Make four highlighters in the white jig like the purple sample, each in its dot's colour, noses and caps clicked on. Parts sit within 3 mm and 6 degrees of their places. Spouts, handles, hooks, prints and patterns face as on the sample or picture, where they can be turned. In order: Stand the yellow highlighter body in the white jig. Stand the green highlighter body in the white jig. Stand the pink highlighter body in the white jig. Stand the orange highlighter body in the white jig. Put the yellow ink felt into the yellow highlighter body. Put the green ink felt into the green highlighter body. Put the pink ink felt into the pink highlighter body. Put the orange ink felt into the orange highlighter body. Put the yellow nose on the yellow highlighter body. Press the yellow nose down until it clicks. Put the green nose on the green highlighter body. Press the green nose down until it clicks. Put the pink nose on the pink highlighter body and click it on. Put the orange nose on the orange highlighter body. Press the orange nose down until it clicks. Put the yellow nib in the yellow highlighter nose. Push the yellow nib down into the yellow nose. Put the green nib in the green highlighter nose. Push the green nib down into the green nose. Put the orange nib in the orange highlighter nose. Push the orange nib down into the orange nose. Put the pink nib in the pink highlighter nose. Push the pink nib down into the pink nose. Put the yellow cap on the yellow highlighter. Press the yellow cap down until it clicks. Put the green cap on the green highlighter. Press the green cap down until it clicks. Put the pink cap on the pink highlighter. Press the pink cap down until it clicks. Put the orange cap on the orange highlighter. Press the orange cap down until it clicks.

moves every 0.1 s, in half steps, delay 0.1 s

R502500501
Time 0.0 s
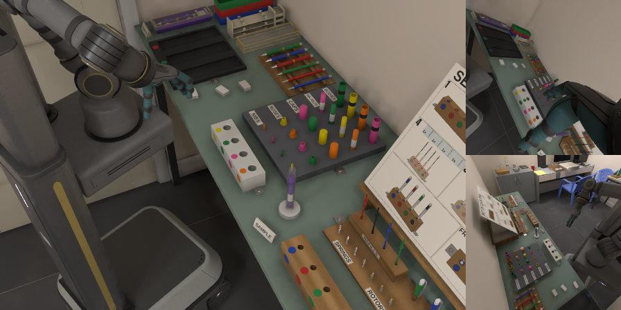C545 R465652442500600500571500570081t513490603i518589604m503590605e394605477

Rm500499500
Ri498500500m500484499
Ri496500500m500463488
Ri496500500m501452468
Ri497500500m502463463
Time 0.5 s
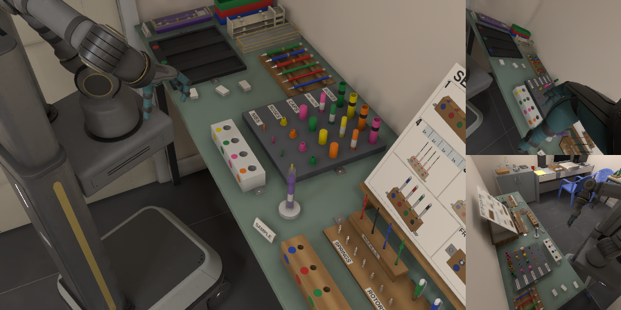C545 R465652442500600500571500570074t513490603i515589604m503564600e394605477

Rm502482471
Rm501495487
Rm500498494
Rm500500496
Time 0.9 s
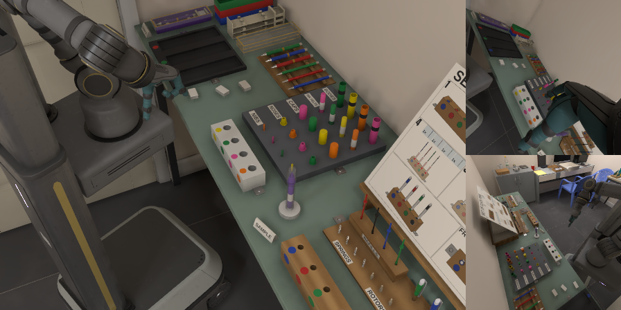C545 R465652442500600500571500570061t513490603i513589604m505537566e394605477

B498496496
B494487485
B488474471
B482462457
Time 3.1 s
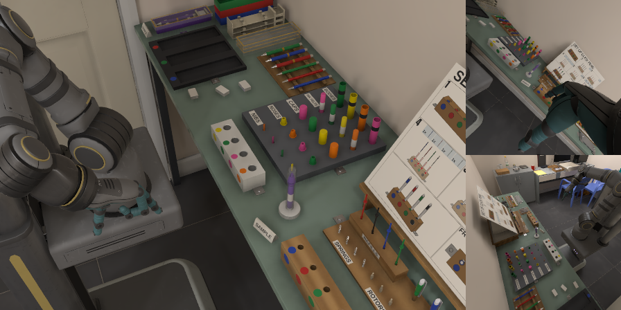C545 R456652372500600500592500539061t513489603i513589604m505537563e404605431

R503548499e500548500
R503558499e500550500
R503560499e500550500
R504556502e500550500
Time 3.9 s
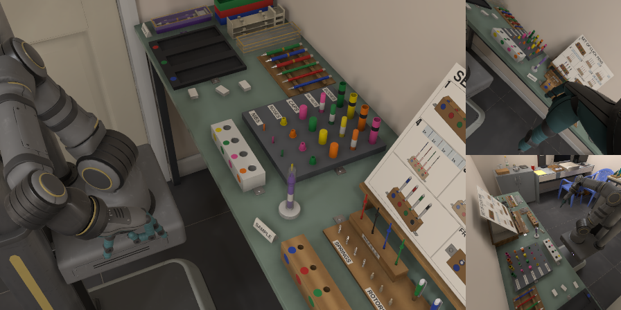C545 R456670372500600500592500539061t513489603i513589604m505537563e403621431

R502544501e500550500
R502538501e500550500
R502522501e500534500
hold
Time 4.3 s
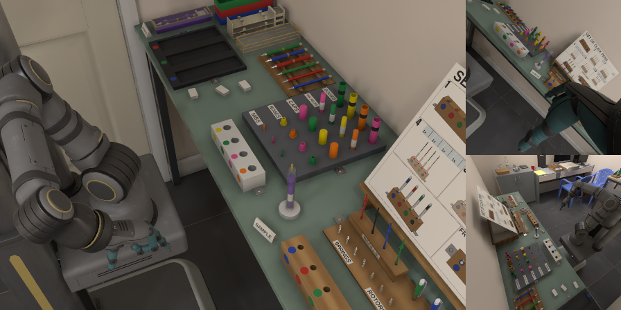C545 R456678372500600500592500539061t513489603i513589604m505537563e403631431

hold
hold
hold
hold
Re517494507
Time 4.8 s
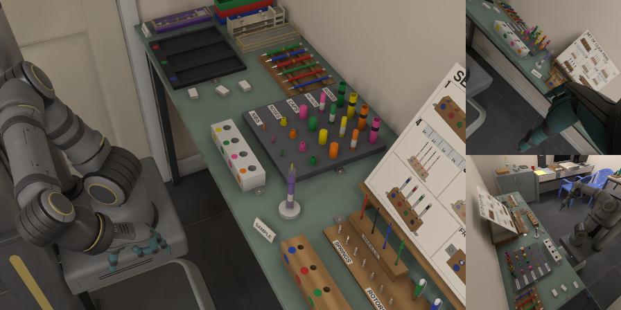C545 R456679372500600500592500539061t513489603i513589604m505537563e404633431

Re537484515
Re552480518
Re554480517
Re553484514
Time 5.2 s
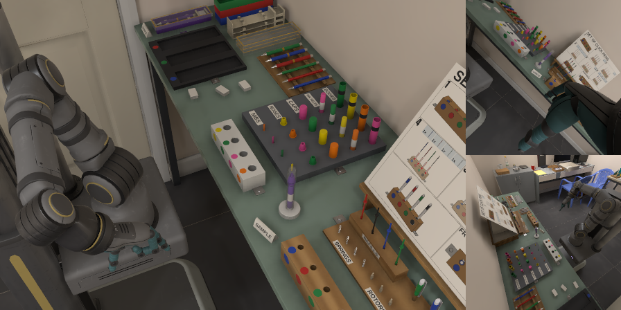C545 R456679372500600500592500538061t513489603i513589604m505537563e409630433

Re551488511
Re546490508
Re539492507
R510496512t500505501i499496501
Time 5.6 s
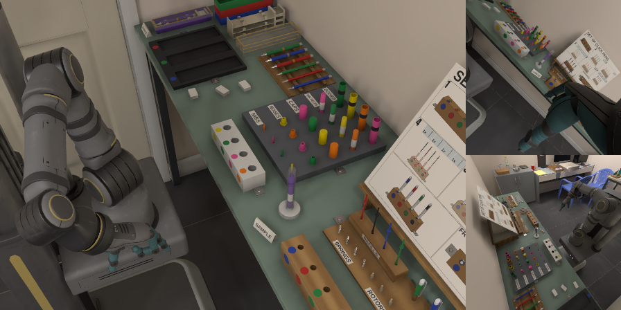C545 R456679372500600500592500539061t513489603i513589604m505537563e418628435

R526486536t500510501i499490501e497504532
R546474564t500512501i500488501
R558466584t500513500i500487500
R565466597t500512500i500488500
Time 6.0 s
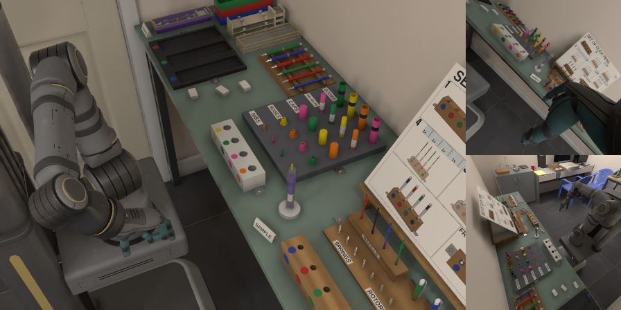C545 R462676379500600500592500539045t513500605i513578605m505537563e419628440

R567468600t500512500i500487500
R569472601t500514500i500487500e480522552
R569476601t500505500i500495500e491520552
R568480603t500513498i501488498m500500499e499520549
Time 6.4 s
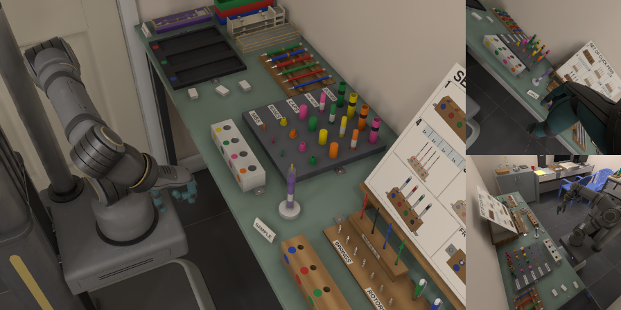C545 R474670397500600499592500539023t513514605i513563605m505537563e412632450

R569482601t500498500i500499500e495520540
R569482601t500502500i500497500e498518535
R571484602t501510498i501490498e499514529
R571488602t504533487i505469486m500500498e500512522
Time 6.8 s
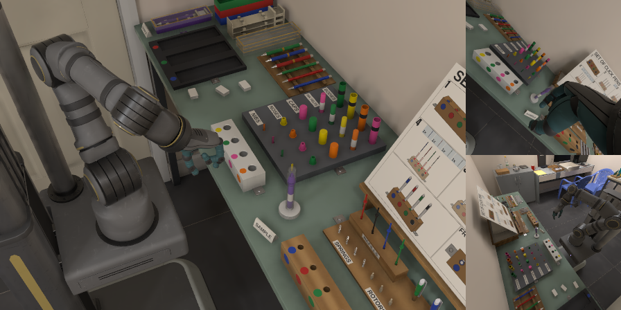C545 R486667416500600499592501539018t513517604i513559605m505537562e411636459

R570490604t500501500i500502500m500500501e500508513
R570490604m500500501e503504508
R570492604i498516505e507500504
R571494602501498498500e513496500
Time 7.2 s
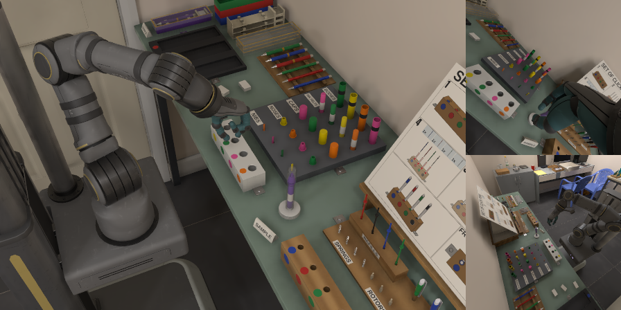C545 R498665435499600499592501539009t513525603i513555604m505537562e411638462

R573494603e522492498
R568496599e526490498
R560496588e526490498
R546498564e522492498
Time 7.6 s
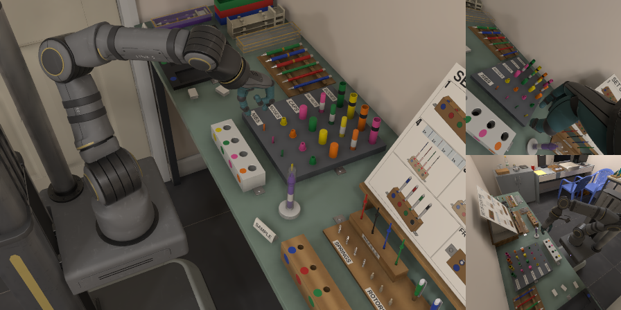C545 R511665453499600499592501539015t513520604i513558605m505537562e415637462

R525496533503500499500
R510498512
hold
hold
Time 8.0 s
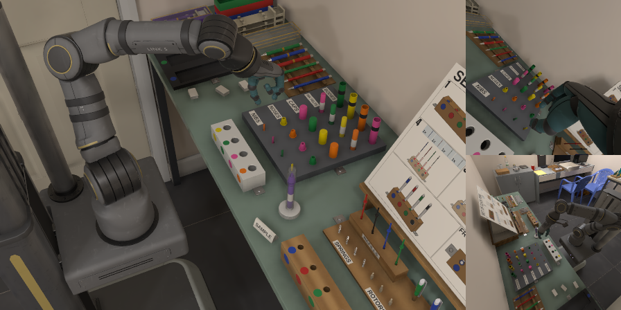C545 R515664460500600500592500539015t513520604i513558605m505537562e418636462

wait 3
R504500497
hold
hold
R503498499
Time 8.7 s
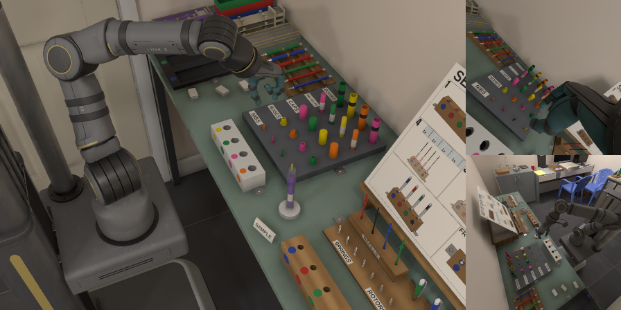C545 R515664460500600500592500539015t513520604i513558605m505537562e418636462

hold
hold
R530506516
R559512533
R587520550e566482480
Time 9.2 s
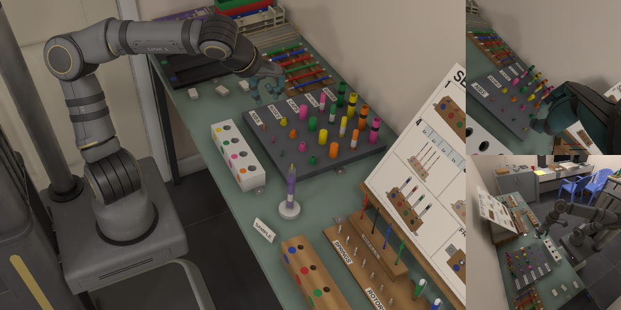C545 R516664460500600500592500539015t513520604i513558605m505537562e419635461

R595522556e579486482
R599524561e587492489
R601524561e590504504
R601524561e595522525
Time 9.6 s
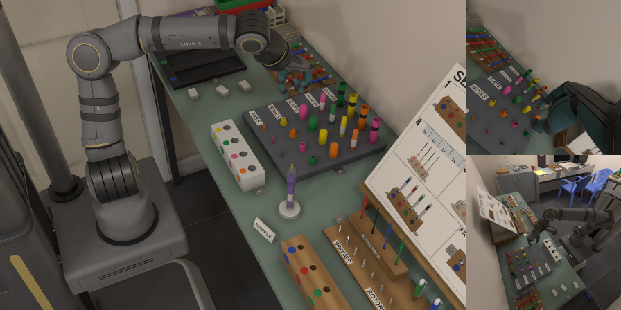C545 R532668470499600499592501539015t513520604i513558605m505537562e433632458

R601528561e597542539
R599532561501500498500
R600538559
R598544558
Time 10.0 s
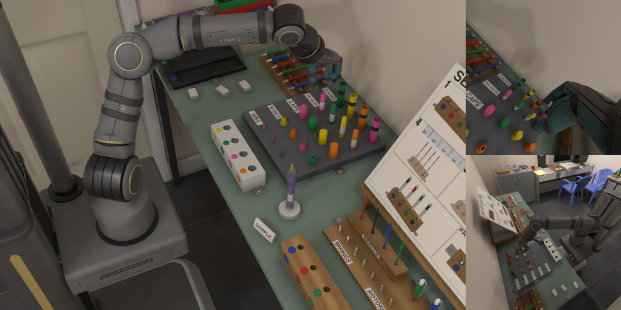C545 R550673481499600499592501539015t513520604i513558605m505537562e451638464

R593552555
R576570544
R556584531
R532582517
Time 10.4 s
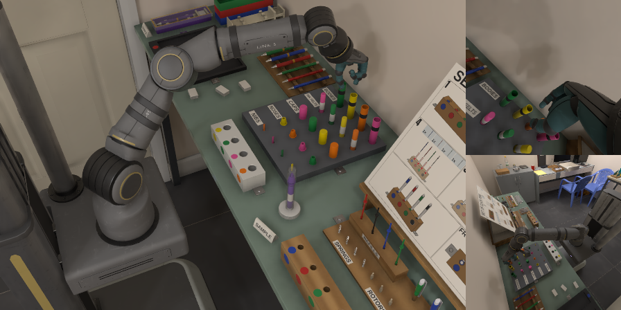C545 R567682491499600499592501539015t513520604i513558605m505537562e468651467

R514566507
R502538501
R500516500
hold
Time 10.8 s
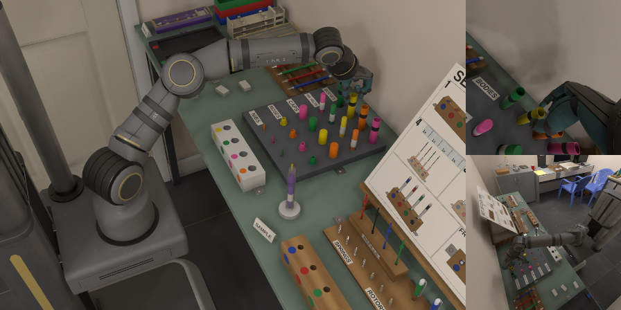C545 R571695494500600500592500539015t513520604i513558605m505537562e471656469

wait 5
R498498499
hold
hold
hold
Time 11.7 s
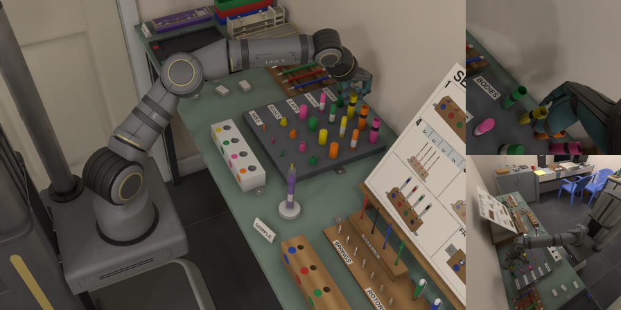C545 R571695494500600500592500539015t513520604i513558605m505537562e471656469

Rt500502500i500498500
Rt500504500i500496500
hold
Rt500504500i500496500
Rt500503500i500496500
Rt500503500i500496500
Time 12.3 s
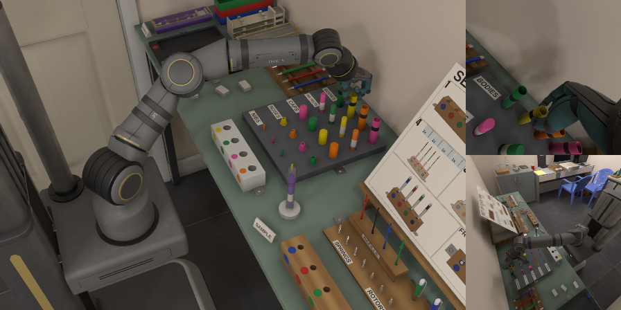C545 R571695494500600500592500539009t513524604i513555605m505537562e471656470

Rt500503500i500496500
Rt500502499i500497499m500500499
Rt500503499m500500497
R501500498t500505499i501495499e500510509
Ri501496499m500500497e500520518
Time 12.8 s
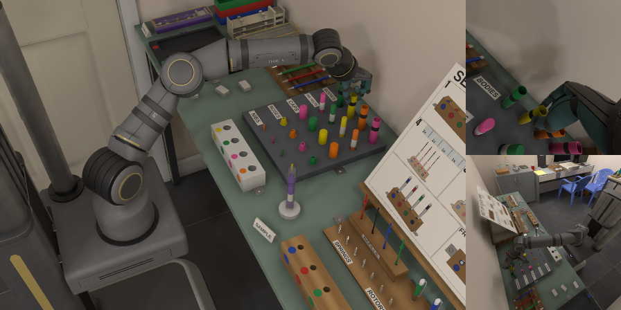C545 R571695494500600500592500539007t513525604i513552605m505537561e471656470

Rm500500498e501530523
Rm500500498e503534524
R500490500e504532518
R502452501e513512496
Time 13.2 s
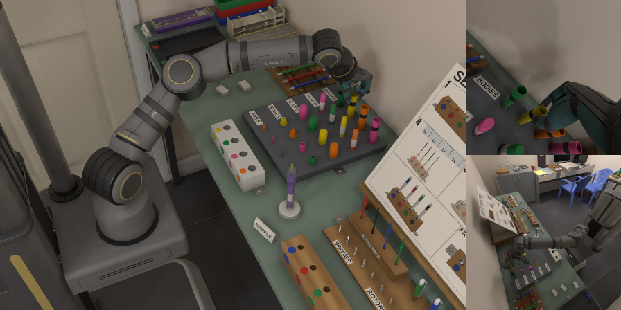C545 R571695494500600500592500539006t513525604i513552605m505537558e471660473

R496412498e517488475
R474390493e498466478
R446396488
R413420484
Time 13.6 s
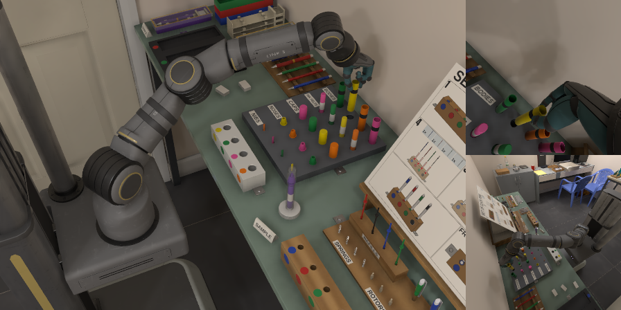C545 R569683493500600500592500539006t513526604i513552605m505537558e472660471

R391448480
R377474477t500505499i500495499m500500499
R372490474e365464527
R372502474t501506499m500500498e366478519
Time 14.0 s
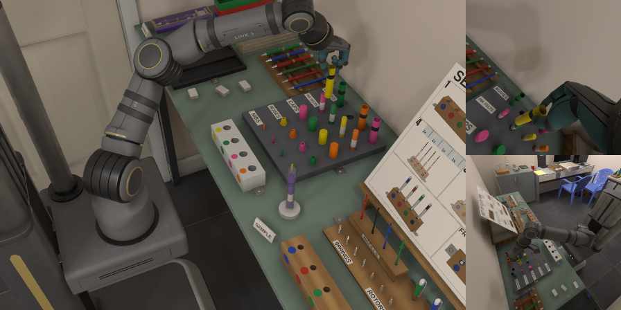C545 R551671491501600500592499539006t513526604i513552605m505537558e454650476

R371508476e369492513
R371514476i501494498e372504508
R371518476e376518505
R373522475e379530503
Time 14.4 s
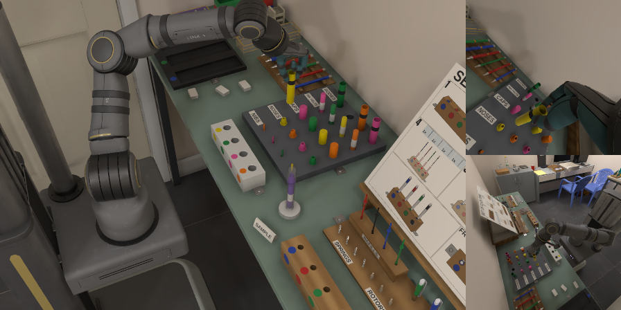C545 R528672486501600501592499539006t513526605i513552605m506537556e430648479

R373526475e383542500
R375532476e386552495
R383538478e395560490
R414538483e422552489
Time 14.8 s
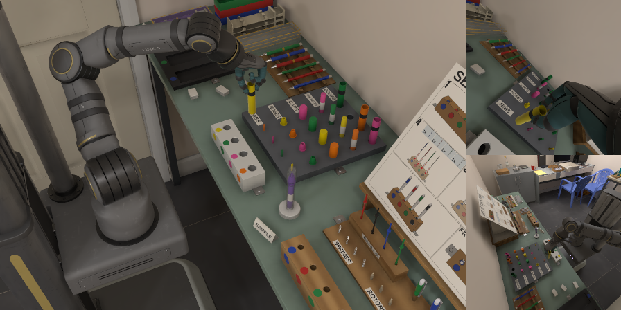C545 R504676482501600501592499539006t513526605i513552605m506537556e408654479

R449534489e452538493
R478522495
hold
hold
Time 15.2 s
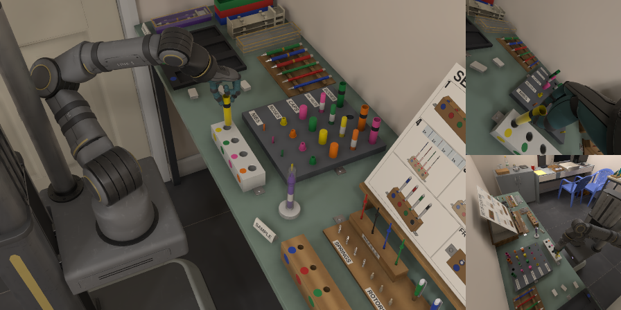C545 R492682480501600500592499539006t513526605i513552605m506537556e397662478

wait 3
R504500497
hold
hold
R503500499
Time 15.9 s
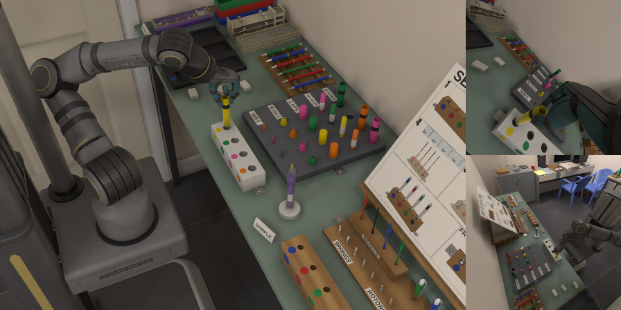C545 R492683480500600500592500539006t513526605i513552605m506537556e397662478

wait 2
R501506498e502508505
R501512498e502514510
R501518498e500516509
R501524498e495512504
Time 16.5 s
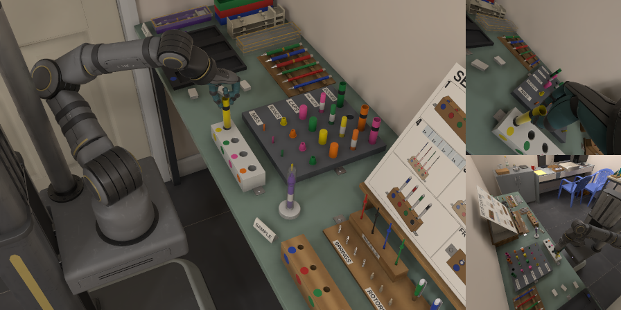C545 R492684480500600500592500539006t513526605i513552605m506537556e397663478

R503540499t500506498i501495499e493512501
R503552499500498500500e491514500
R504548497e494518503
R504532497e500520509
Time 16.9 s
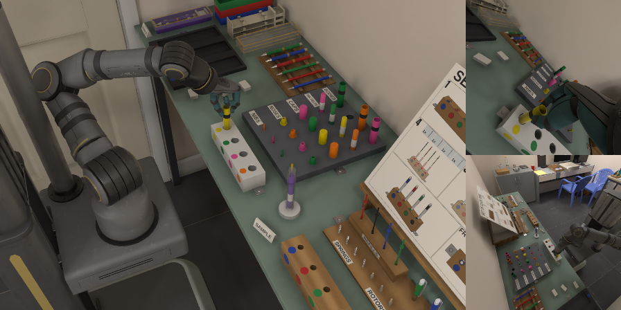C545 R492692480500600500592500540006t513526604i513552606m506537556e396666479

R504516497
hold
hold
R503500499t500504499i501496499
R503498499t500501500i500499500e495490493
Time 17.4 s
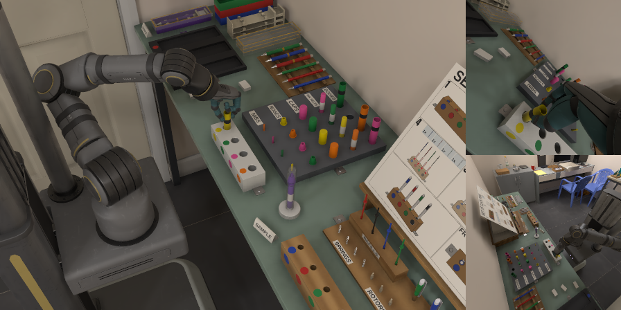C545 R492695480500600500592500540006t513526604i513552606m506537556e396668480

Rt500499500i500501500e496488491
R501492498t500499500
R503464499t500498500i500502500
R508434502t500498500i500503500
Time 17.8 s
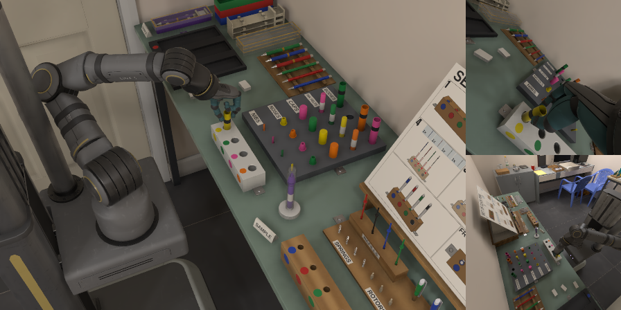C545 R492694480500600500592500540008t513525604i513554606m506537556e395667479

R536424512t500496500i500505500m500500501
R569432523m500500502
R596450532m500500505
R608464536i499501500e596448511
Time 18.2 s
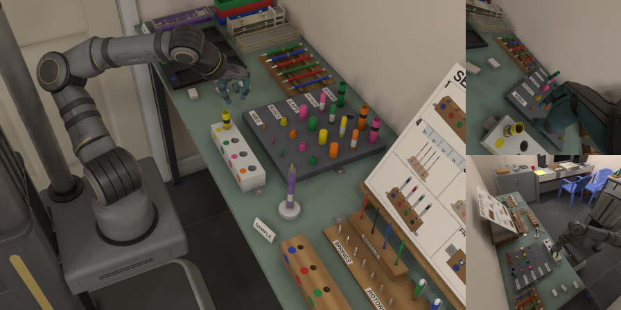C545 R500681482500600499592500540014t513521604i513558606m506537557e402659479

R611476537m500500504e600460511
R613482538e604472509
R613488538e605482505
R615492539m500500501e607490502
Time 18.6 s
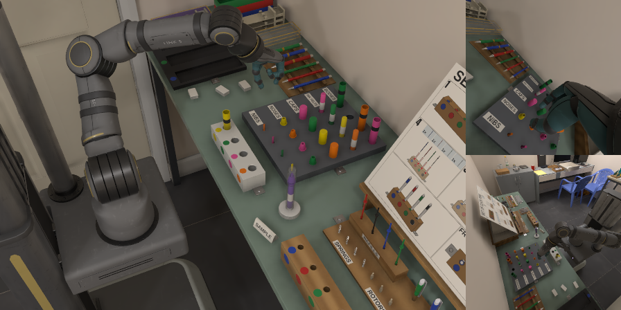C545 R520676489499600499592501540015t513521604i512559606m506537561e420651481

R615496539e610500501
R615502539e612510497
R613508538e615522495
R613514538
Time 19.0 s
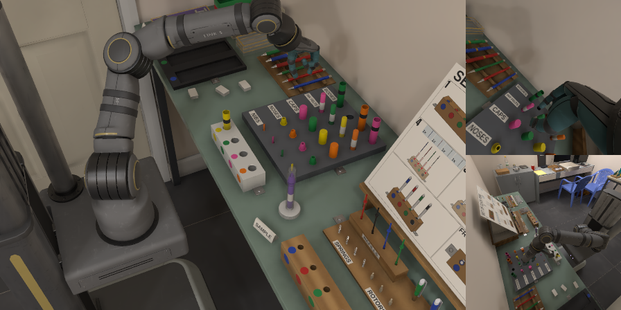C545 R540676497499600499592501540015t513521604i512559606m506537562e440651481

R613524538
R606538535
R585564528
R558584519
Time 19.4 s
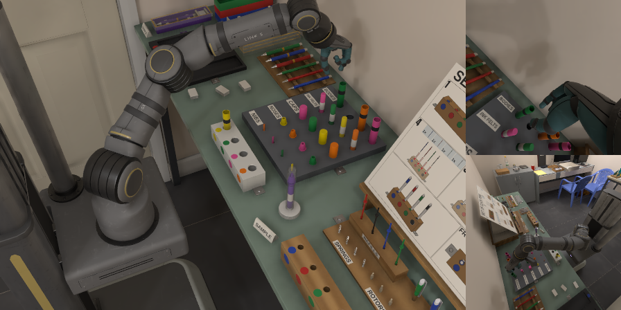C545 R560680503500600499592501540015t513521604i512559606m506537562e462657477

R530586511
R513568505
R504540500
R501518498
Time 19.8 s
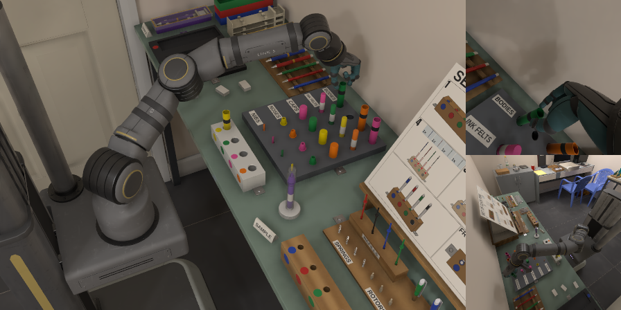C545 R566694505500600500592500540015t513521604i512559606m506537562e468663478

hold
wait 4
R498498499
hold
hold
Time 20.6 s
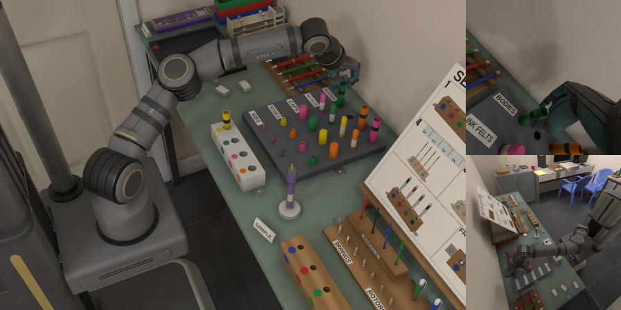C545 R565695505500600500592500540015t513521604i512559606m506537562e467664479

hold
Rt500502500i500495500
Rt500505500i500493500
hold
Rt500504500i501493499
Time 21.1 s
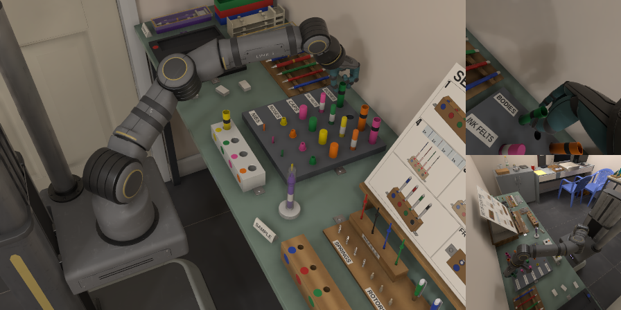C545 R565695505500600500592500540011t513522604i512555606m506537562e467664479

Rt500504500i501493500
Rt500503499i501495498
R501492498t500505498i501494498m500500497
R501456498
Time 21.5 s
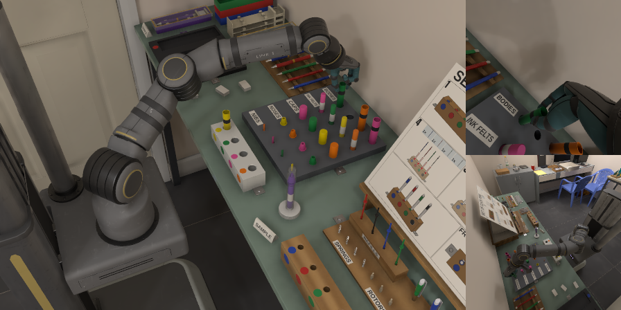C545 R565695505500600500592500540007t513524605i513551606m506537562e467664479

R497416496t501508499i501494499
R480392487t501507499m500500497
R458394476
R428418460
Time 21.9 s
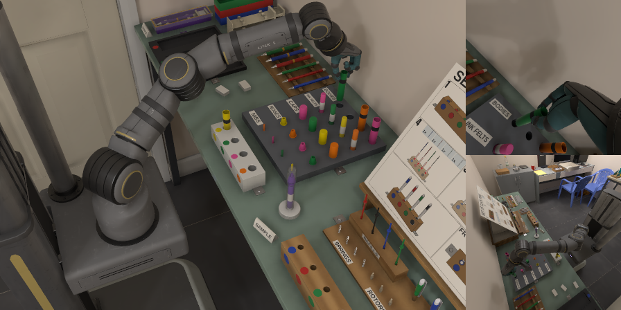C545 R564683505500600500592500540006t513525605i513551606m506537559e469660475

R407444449t501505499e397450525
R393470442e378456527
R387488439e376464517
R386500437e376472508
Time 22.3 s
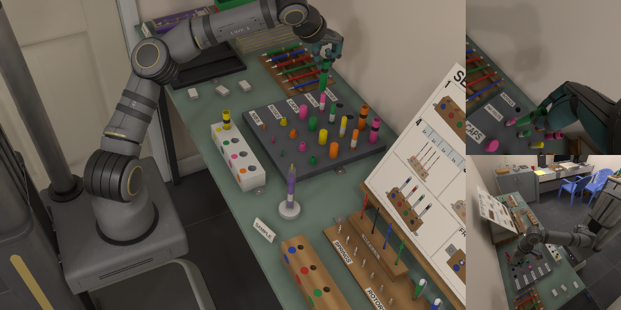C545 R549671497501600500592499540007t513525605i513551606m506537557e453651478

R386508437t500507498e382482502
R388512437i501493498e386492499
R388518437m500500499e391504497
R388522437i501492498e395516498
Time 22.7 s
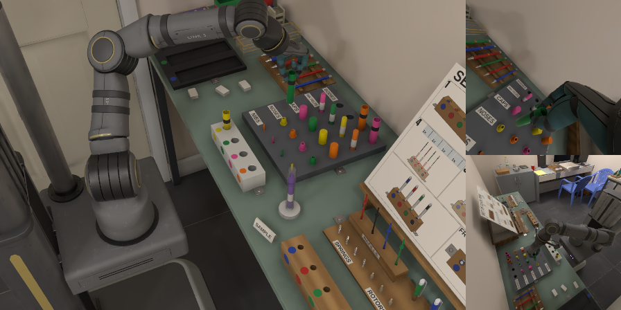C545 R528672486501600500592499540006t513525605i513551606m506537557e431647479

R390526438t501507499e400526498
R391532441e405536496
R396536444e412542495
R421538457e432540496
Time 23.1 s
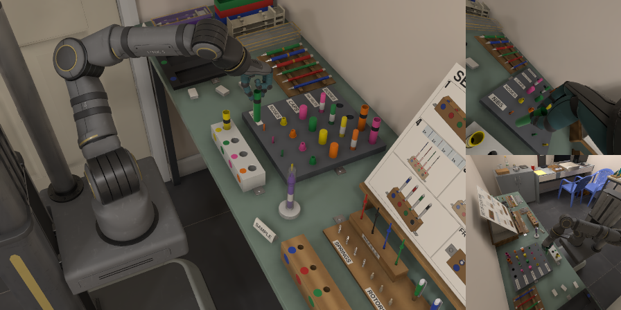C545 R508676475501600500592499540006t513525605i513550606m506537556e412651478

R451534472
R479522484
Rt501506498i500494498
R501502498
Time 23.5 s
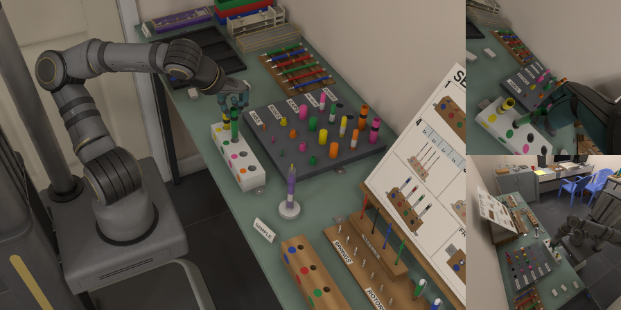C545 R497682469501600500592499540006t513525605i513550606m506537556e402657478

hold
hold
hold
hold
hold
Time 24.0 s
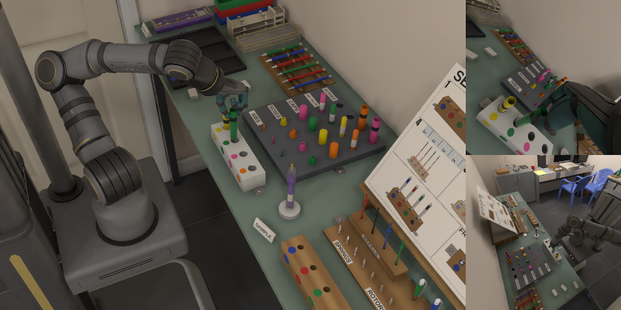C545 R497683469500600500592500540006t513525605i513550606m506537556e402657478

R503500499
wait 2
R505508498
R507514499
R505520498
R503524499
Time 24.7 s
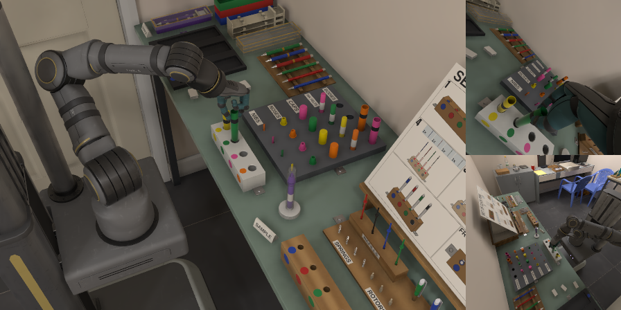C545 R497684469500600500592500540006t513525605i513550606m506537556e402657478

R501540498e494510503
R500552500e491514504
R501546498
R501532498
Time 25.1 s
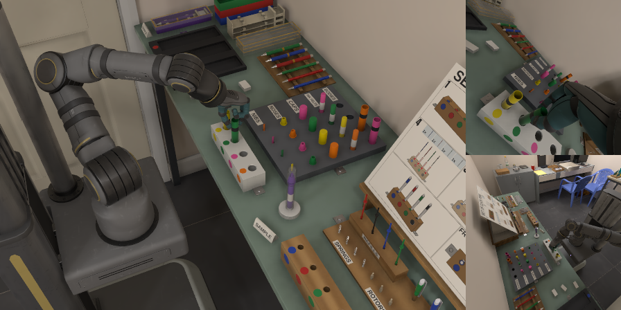C545 R497692469500600500592500540006t513525605i513550606m506537556e401658478

R501516498
hold
hold
hold
